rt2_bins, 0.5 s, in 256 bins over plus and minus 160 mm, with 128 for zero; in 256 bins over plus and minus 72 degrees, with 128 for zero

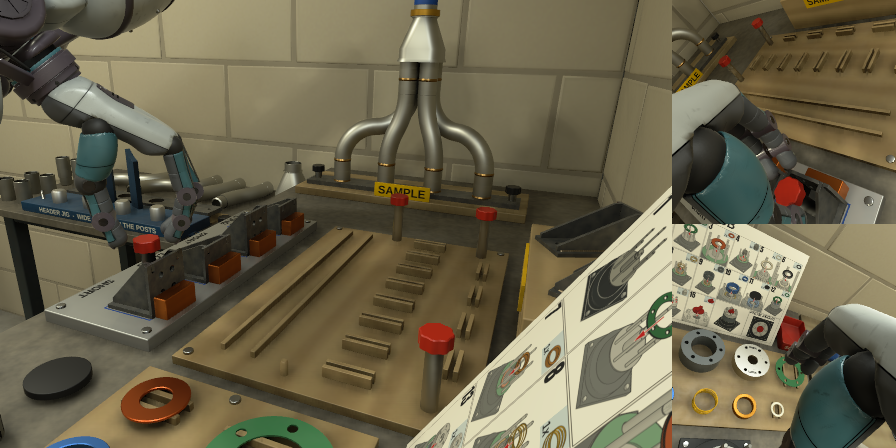R 775 -61 321, 0 0 -100, 100 -1 0, 119, tips 21 -14 152, 30 130 154, 6 130 155. L 646 252 104, 0 0 -100, -30 -95 0, 37, tips 22 -29 153, 33 -87 155, 9 -87 155. Base. Camera 1164 31 295, -66 68 -33, 71 70 2

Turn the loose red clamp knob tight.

0 128 128 128 128 128 128 0 128 128 128 128 128 128 128 128 128 127 128 123 128 128 128 197 128 124 128 128 133 128 128 133 128 128 128 128
